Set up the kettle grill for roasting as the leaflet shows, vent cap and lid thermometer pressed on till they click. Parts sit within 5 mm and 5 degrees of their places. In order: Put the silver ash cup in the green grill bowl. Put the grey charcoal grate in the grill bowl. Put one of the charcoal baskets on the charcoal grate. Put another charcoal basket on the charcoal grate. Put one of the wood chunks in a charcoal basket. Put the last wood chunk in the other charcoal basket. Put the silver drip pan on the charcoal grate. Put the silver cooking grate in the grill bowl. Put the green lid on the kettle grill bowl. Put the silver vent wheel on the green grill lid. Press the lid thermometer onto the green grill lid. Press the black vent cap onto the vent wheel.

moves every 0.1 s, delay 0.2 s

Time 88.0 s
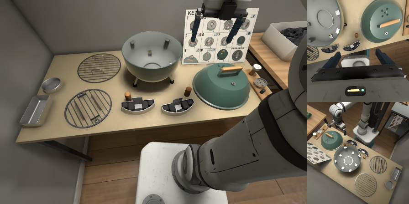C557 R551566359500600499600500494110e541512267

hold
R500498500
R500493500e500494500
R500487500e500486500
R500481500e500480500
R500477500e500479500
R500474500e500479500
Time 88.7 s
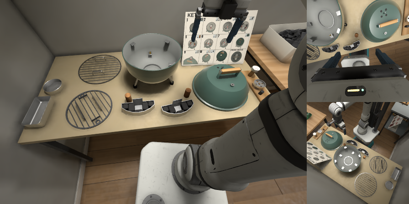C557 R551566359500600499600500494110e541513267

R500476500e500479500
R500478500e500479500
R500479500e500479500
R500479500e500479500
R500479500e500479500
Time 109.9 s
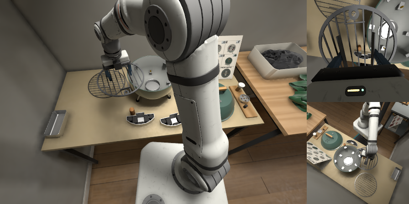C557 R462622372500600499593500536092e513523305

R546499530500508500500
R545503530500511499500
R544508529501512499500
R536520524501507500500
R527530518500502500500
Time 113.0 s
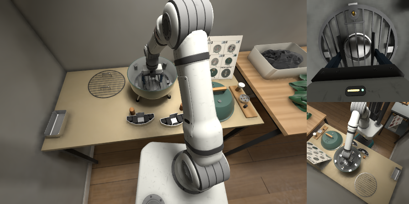C557 R500662397500600499599500512103e521539333

R500491500
R500483500
R500481500
R500484500
R500491500
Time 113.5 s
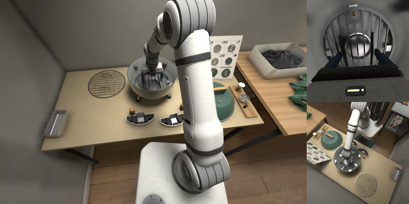C557 R500658397500600499599500512103e521537331

hold
hold
R500488499500500500460
R501474499500502500460
R501463498500509500460
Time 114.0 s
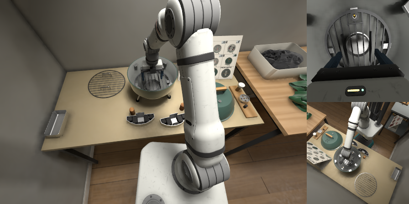C557 R500654397500600499599500512103e522535330

R503459495500515500460
R506461489500517500460
R511467482500518500460
R517478473500518500460
R521488466500518500460
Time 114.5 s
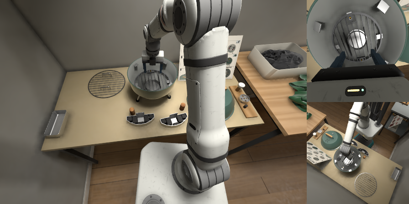C557 R501635394500600500600500494075e525528319

R523494463500519500463
R523496462499519500500
R523498462499519500500
R523499462500519500500
R523500462500518500500
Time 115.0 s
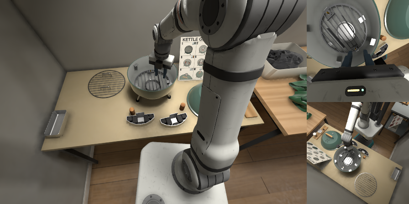C557 R512629377500600500591500459030e532518302

R523501462500518500500
R522505463500519500500
R521511465499519500500
R519520470499519500500
R516529475500519499500
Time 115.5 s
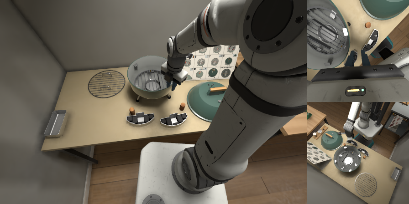C557 R525629356499600501571501430020e538513284

R510537483500518499500
R505542491500518500500
R502544497500518500500
R501542499500517500500
R500534499500510500500
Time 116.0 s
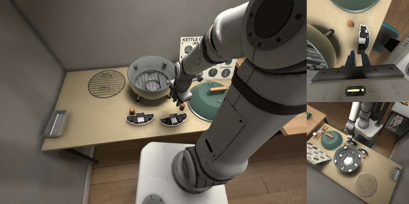C557 R532646345500600500542500409020e539514288

R500524500500504500500
R500512500
hold
hold
hold
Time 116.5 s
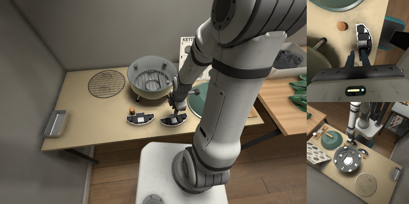C557 R532663344500600500526500403020e537519305

hold
R500511499
R500522498
R500528499
R500527500500500501500
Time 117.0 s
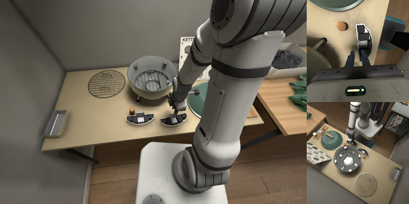C557 R532664344500600500526500404020e537520308

R500524500
R500519500
R500510500
hold
hold
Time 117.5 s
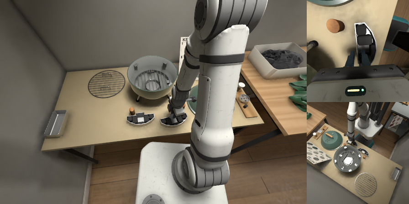C557 R532678344499600500526500404020e535529323

hold
hold
R500500500500500500480
hold
hold
hold
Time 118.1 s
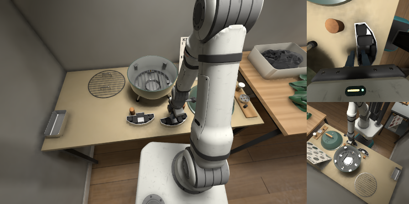C557 R532678344499600500526500404020e535529324

hold
hold
R500495499
R500486499
R500472500
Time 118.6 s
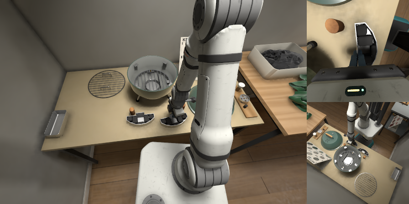C557 R532679344499600500526500404002e535529324

R500458500
R500451500500496500500
R500449500500490499500
R500450500500485499500
R500451500500483500500
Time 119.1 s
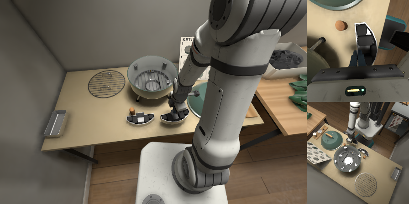C557 R532662344499600500529500404002e537519305

R500451501500482500500
R500452502499481500500
R499453505499481500500
R497454509500482500500
R493459518500482500500
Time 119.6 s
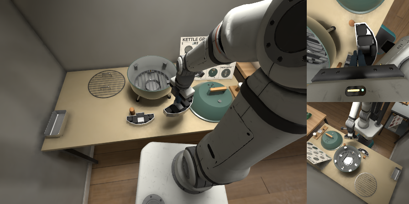C557 R532635344500600500557500418002e540512277

R490467529500481499500
R487477538500481499500
R485486543500482500500
R484492544500482500500
R484496545500482500500
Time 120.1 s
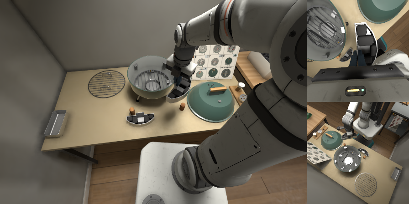C557 R528616356500600500582500443002e540512275

R484498545500482500500
R484499545501482500500
R485502544501482500500
R485506543500481500500
R487516538500481500500
